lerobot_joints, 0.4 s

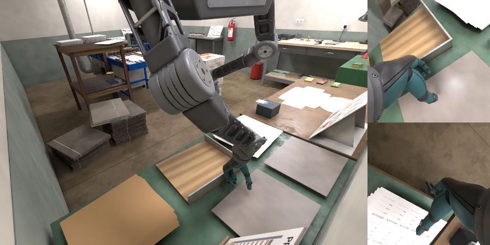R joints -6 31 -23 77 30 -80 17, 227 -346 918, -83 -1 -56, 56 -10 -82, 72, tips 15 -12 123, 15 106 124, 6 43 75, -10 41 67. L joints -42 8 -60 68 -59 -50 98, -177 9 873, -45 1 -89, -89 -1 45, 60, tips 15 -9 124, 24 -84 125, 6 -84 125, -10 -40 66. Torso joints 723. Base. Camera -438 484 1465, 67 -53 -51, -64 -77 -4
{"right_j1.pos": -6.0, "right_j2.pos": 30.6, "right_j3.pos": -22.9, "right_j4.pos": 76.5, "right_j5.pos": 29.6, "right_j6.pos": -80.1, "right_j7.pos": 16.9, "right_grip.pos": 75, "right_thumb_x.pos": 15.1, "right_thumb_y.pos": -12.3, "right_thumb_z.pos": 123.0, "right_index_x.pos": 15.4, "right_index_y.pos": 105.6, "right_index_z.pos": 123.8, "right_middle_x.pos": 5.8, "right_middle_y.pos": 43.2, "right_middle_z.pos": 74.8, "right_ring_x.pos": -10.3, "right_ring_y.pos": 40.5, "right_ring_z.pos": 66.6, "left_j1.pos": -42.1, "left_j2.pos": 8.2, "left_j3.pos": -60.2, "left_j4.pos": 68.1, "left_j5.pos": -59.1, "left_j6.pos": -49.5, "left_j7.pos": 98.2, "left_grip.pos": 63, "left_thumb_x.pos": 14.8, "left_thumb_y.pos": -9.1, "left_thumb_z.pos": 124.3, "left_index_x.pos": 23.6, "left_index_y.pos": -84.3, "left_index_z.pos": 125.3, "left_middle_x.pos": 5.8, "left_middle_y.pos": -84.3, "left_middle_z.pos": 125.4, "left_ring_x.pos": -10.2, "left_ring_y.pos": -40.1, "left_ring_z.pos": 66.3, "t1.pos": 723.0, "forward.pos": 0.0, "left.pos": 0.0, "turn_left.pos": 0.0}

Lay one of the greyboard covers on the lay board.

{"right_j1.pos": -6.0, "right_j2.pos": 30.6, "right_j3.pos": -22.9, "right_j4.pos": 76.5, "right_j5.pos": 29.6, "right_j6.pos": -80.1, "right_j7.pos": 16.9, "right_grip.pos": 74, "right_thumb_x.pos": 14.9, "right_thumb_y.pos": -12.0, "right_thumb_z.pos": 123.1, "right_index_x.pos": 15.6, "right_index_y.pos": 105.7, "right_index_z.pos": 124.2, "right_middle_x.pos": 5.8, "right_middle_y.pos": 43.2, "right_middle_z.pos": 74.7, "right_ring_x.pos": -10.3, "right_ring_y.pos": 40.5, "right_ring_z.pos": 66.5, "left_j1.pos": -40.2, "left_j2.pos": 6.3, "left_j3.pos": -60.2, "left_j4.pos": 63.0, "left_j5.pos": -60.1, "left_j6.pos": -47.9, "left_j7.pos": 100.6, "left_grip.pos": 51, "left_thumb_x.pos": 15.4, "left_thumb_y.pos": -19.2, "left_thumb_z.pos": 123.9, "left_index_x.pos": 23.6, "left_index_y.pos": -79.0, "left_index_z.pos": 125.3, "left_middle_x.pos": 5.9, "left_middle_y.pos": -79.0, "left_middle_z.pos": 124.9, "left_ring_x.pos": -9.7, "left_ring_y.pos": -40.0, "left_ring_z.pos": 66.2, "t1.pos": 723.0, "forward.pos": 0.0, "left.pos": 0.0, "turn_left.pos": 0.0}
